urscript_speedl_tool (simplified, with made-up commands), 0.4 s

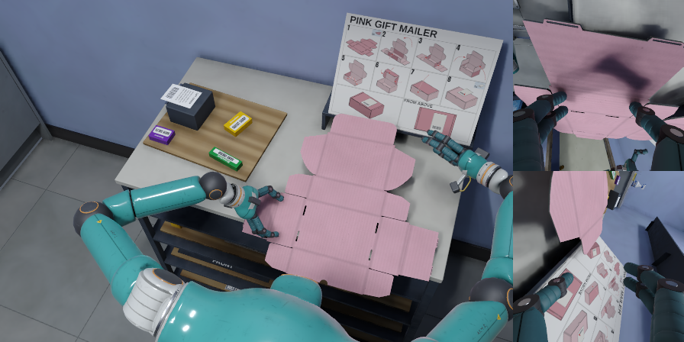R 385 1096 878, -63 16 76, -44 -88 -18, 72, tips 0 -45 146, 12 44 147, -12 44 147. L -46 1247 772, 64 76 6, 24 -28 93, 88, tips 0 53 145, 12 -53 146, -12 -52 147. Base. Camera 2129, -6 80 60, 100 8 0

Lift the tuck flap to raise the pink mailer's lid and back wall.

right: speedl(in_tool([-0.036, 0.052, 0.058, -0.08, -0.05, 0.08]), a=5)
right: rq_move(109)
right: set_thumb([0.000, 0.000, 0.000])
right: set_index([0.000, 0.000, 0.000])
right: set_middle([0.000, 0.000, 0.000])
left: speedl(in_tool([-0.010, -0.007, -0.013, -0.43, -0.04, 0.30]), a=5)
left: rq_move(75)
left: set_thumb([0.000, 0.000, 0.000])
left: set_index([0.000, 0.002, 0.003])
left: set_middle([0.000, 0.000, 0.000])
set_base([0.000, 0.000, 0.000])
